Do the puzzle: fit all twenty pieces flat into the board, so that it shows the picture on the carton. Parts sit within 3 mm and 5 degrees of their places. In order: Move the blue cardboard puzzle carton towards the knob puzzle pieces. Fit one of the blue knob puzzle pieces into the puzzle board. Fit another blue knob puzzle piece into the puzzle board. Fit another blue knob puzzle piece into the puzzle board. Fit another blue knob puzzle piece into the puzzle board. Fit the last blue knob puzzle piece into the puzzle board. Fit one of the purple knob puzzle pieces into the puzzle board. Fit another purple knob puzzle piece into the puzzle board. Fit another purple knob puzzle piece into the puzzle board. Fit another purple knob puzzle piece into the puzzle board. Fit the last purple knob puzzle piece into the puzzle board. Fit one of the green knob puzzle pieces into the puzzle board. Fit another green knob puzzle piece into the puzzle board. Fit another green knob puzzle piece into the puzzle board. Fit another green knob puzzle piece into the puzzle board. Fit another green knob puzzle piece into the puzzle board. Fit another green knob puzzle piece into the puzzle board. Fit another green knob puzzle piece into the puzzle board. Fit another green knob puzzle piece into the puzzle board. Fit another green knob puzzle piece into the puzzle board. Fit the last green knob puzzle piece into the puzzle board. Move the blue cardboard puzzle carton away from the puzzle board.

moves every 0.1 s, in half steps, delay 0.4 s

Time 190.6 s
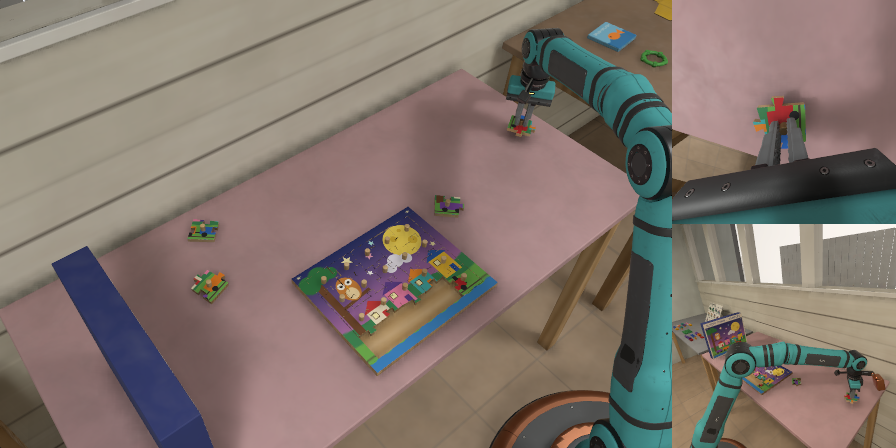C550 R626766565500600500403500524011

R437492371500428500500
R436494369500428500500
R436496370498428501500
R435496369497428501500
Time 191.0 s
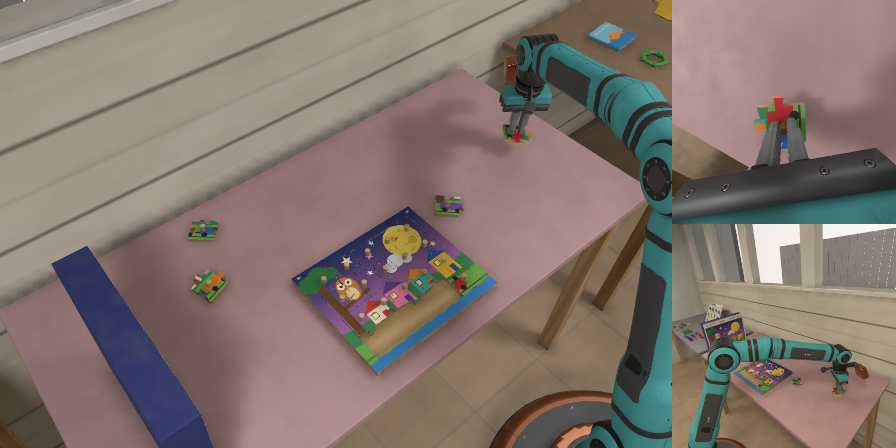C550 R617761548500600500400500490011

R435496370499426502500
R434496368499426502500
R436496368500428500500
R435496369499428501500
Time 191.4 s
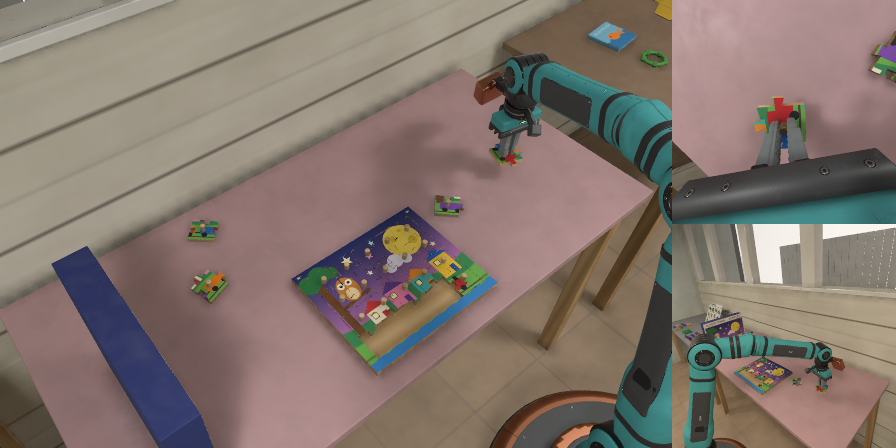C550 R607760527500600500413501451011

R436496369498428501500
R435496370498426501500
R436498369498428501500
R436496368498428501500
